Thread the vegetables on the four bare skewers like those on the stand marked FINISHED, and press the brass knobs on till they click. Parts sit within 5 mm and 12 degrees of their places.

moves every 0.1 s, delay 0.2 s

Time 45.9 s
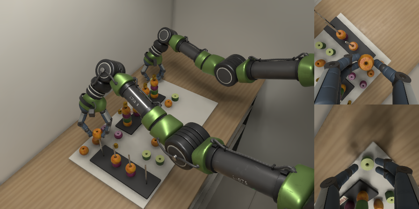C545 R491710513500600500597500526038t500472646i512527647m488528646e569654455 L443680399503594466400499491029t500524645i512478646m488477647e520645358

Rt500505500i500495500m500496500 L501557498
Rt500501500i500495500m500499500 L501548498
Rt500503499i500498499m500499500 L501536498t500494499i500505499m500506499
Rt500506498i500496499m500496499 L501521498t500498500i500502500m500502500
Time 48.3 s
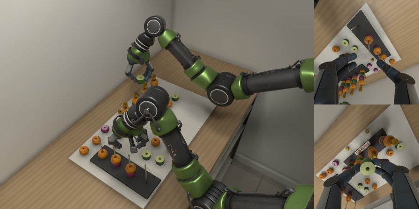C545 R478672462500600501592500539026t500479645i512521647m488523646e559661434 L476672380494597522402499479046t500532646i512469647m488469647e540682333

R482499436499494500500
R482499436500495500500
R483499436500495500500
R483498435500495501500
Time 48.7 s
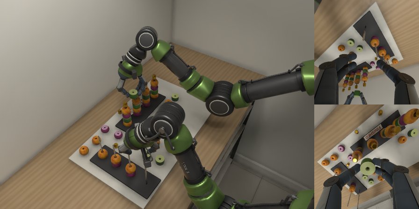C545 R472671439501600500589499545026t500479645i512521647m488523646e556662423 L482673376492594533403500476046t500532646i512469647m488469647e546688326

R483498435499495501500
R483498436499495501500
R483499436500495500500
R483500436500495500500
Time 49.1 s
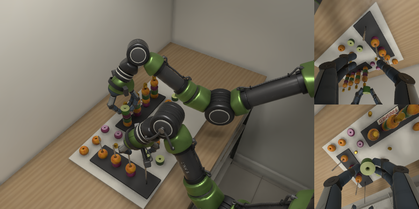C545 R466671417500600500587500550026t500479645i512521647m488523646e552662412 L482674376492594533403500476046t500532646i512469647m488469647e546688326

R483501439500495500500
R488509454
R493515472500497501500
R498514488
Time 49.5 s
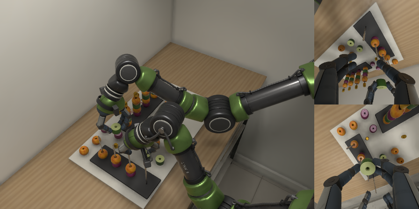C545 R460671395500600500583500555025t500479645i512521647m488523646e549659401 L482674376492594533403500476046t500532646i512469647m488469647e546688327

hold
R502502499
hold
hold
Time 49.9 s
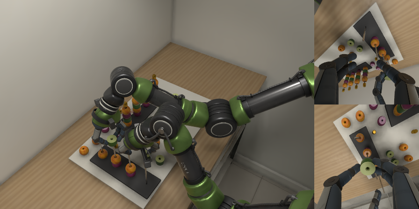C545 R458676388500600500582500557025t500479645i512521647m488523646e549659398 L482674376492594533403500476046t500532646i512469647m488469647e546688326

R501499500
hold
L501500501
L502500502
hold
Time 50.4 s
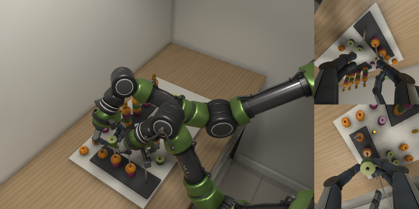C545 R458676388500600500582500557025t500479645i512521647m488523646e549660398 L482674376492594533403500476046t500532646i512469647m488469647e546688326

hold
hold
R501503500
R501508500
R501519500
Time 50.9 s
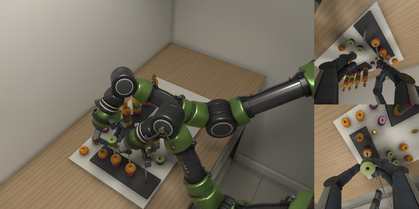C545 R458676388500600500582500557025t500479645i512521647m488523646e549660398 L482674376492594533403500476046t500532646i512469647m488469647e546688327

R501528500
R501538500
R501543500
R501539500
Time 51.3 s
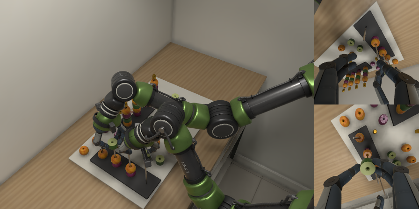C545 R458680388500600500582500557025t500479645i512521647m488523646e551662398 L482674376492594533403500476046t500532646i512469647m488469647e546688327

R501531500500500500500t500505499i500494498m500494499
R501519500t500502500i500498500m500498500
R502510500t500499500i500501500m500501500
R502501499t500498500i500502500m500502500
